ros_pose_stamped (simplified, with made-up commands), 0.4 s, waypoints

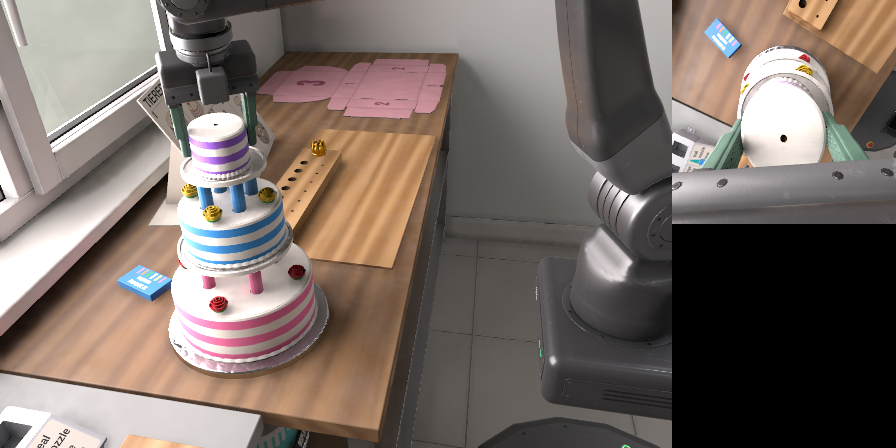R 613 95 308, 9 -15 -98, -84 -54 0, 74. Base. Camera 282 734 612, 23 -81 -53, -97 -24 -6
pose: {position: {x: 0.6126, y: 0.0948, z: 0.3078}, orientation: {x: 0.873, y: -0.479, z: 0.077, w: 0.042}}
gripper: {position: 0.0740}
base: {forward: 0.0000, left: 0.0000, turn_left: 0.000}

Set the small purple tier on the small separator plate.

pose: {position: {x: 0.6127, y: 0.0944, z: 0.3070}, orientation: {x: 0.873, y: -0.480, z: 0.077, w: 0.042}}
gripper: {position: 0.1027}
